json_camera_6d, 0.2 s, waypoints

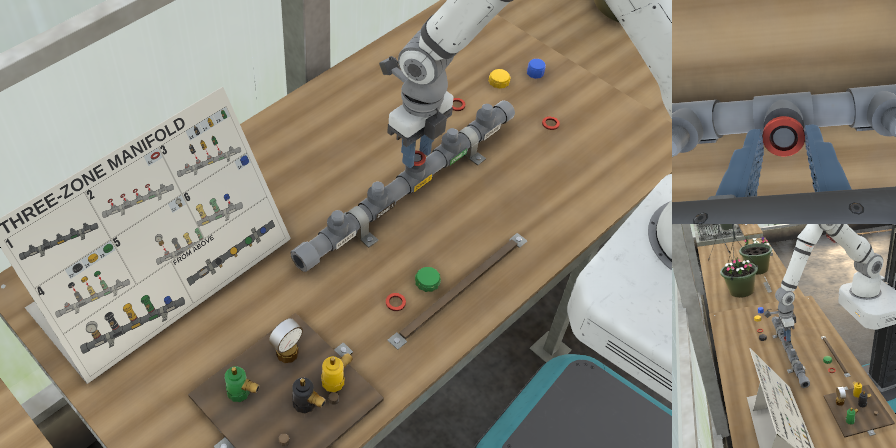R 143 -125 1529, 1 62 79, 74 -54 41, 33. Base. Camera 1228, 0 -61 -79
{"arm": {"position": [0.143, -0.125, 1.529], "rotation": [-0.675, -0.577, 0.459, 0.738, -0.535, 0.412], "gripper": 0.033}, "base": [0.000, 0.000, 0.000]}

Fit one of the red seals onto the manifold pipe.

{"arm": {"position": [0.143, -0.117, 1.539], "rotation": [-0.675, -0.577, 0.459, 0.737, -0.535, 0.412], "gripper": 0.022}, "base": [0.000, 0.000, 0.000]}
